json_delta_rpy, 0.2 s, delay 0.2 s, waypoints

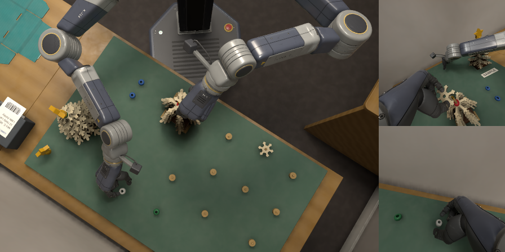R 701 -299 66, 34 25 -91, 66 -75 5, 20, tips 16 23 125, 15 71 125, 7 44 74, -10 40 66, -21 39 59. L 477 -81 248, -12 -22 -97, -80 60 -4, 12, tips 16 -26 124, 16 -63 126, 6 -44 68, -10 -41 61, -21 -40 55. Base. Camera 651 -78 1173, -12 1 -99, 7 100 0

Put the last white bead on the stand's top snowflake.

{"right": {"position": {"x": 9.3, "y": -10.7, "z": -32.0}, "grip": 0.20, "thumb": {"thumb_x": 0.0, "thumb_y": -0.7, "thumb_z": 0.0}, "index": {"index_x": 0.0, "index_y": -0.2, "index_z": 0.0}, "middle": {"middle_x": 0.0, "middle_y": 0.1, "middle_z": 0.2}, "ring": {"ring_x": -0.1, "ring_y": -0.2, "ring_z": -0.5}, "little": {"little_x": 0.2, "little_y": -0.1, "little_z": 0.0}}, "left": {"position": {"x": -10.8, "y": -11.2, "z": -8.0}, "grip": 0.00, "thumb": {"thumb_x": 0.6, "thumb_y": -5.3, "thumb_z": -1.1}, "index": {"index_x": 0.3, "index_y": 5.2, "index_z": -1.3}, "middle": {"middle_x": -0.1, "middle_y": 0.1, "middle_z": 0.6}, "ring": {"ring_x": -0.2, "ring_y": 0.8, "ring_z": 0.4}, "little": {"little_x": 0.4, "little_y": 0.0, "little_z": -0.1}}, "base": {"forward": -0.1, "left": -0.2, "turn_left": 0.0}}
